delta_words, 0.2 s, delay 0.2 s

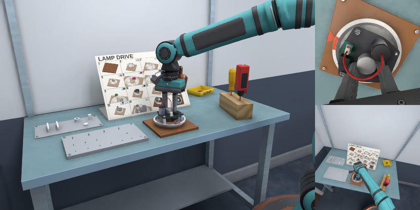R 42 336 955, 0 100 0, -88 0 48, 29. Base. Camera 410, -1 32 95, 100 3 0

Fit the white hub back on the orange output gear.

R up 3 open 15
